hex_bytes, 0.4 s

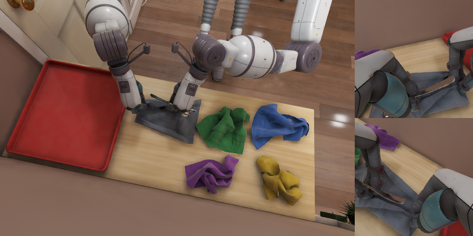R -112 723 278, 21 98 7, 2 7 -100, 0, tips 19 51 153, 25 67 156, 6 58 153. L -1 714 269, -37 93 4, 9 0 100, 0, tips 21 -49 152, 30 -64 155, 6 -64 154. Base. Camera 765, 3 96 29, 100 -3 0

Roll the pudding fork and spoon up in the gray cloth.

7E27417D17AD83282CFFF800800800800800800800800800800800800800800800FFF800800800800800800800800800800800800
